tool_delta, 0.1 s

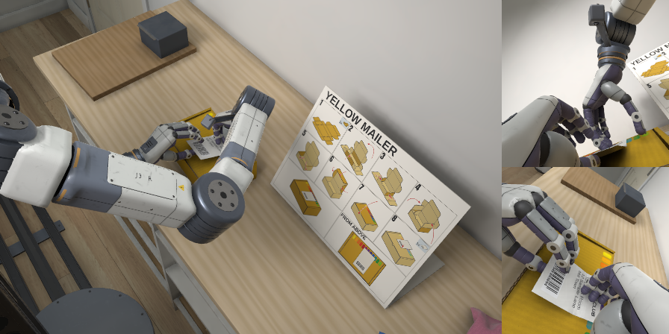R -62 958 864, -5 99 -13, -45 10 89, 55, tips 15 11 124, 21 83 126, 4 79 125, -12 84 122, -28 85 109. L -137 942 858, 77 50 40, -34 85 -40, 22, tips 14 -28 125, 21 -64 125, 5 -65 125, -12 -62 122, -27 -64 110. Base. Camera 1907, 0 77 64, 100 0 0

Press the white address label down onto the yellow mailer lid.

R500499505501501500505t500500500i501500500m499510503r500499500 L501503494500500500508t501506498i500497500m500499500r500495500l500495500 B500500500
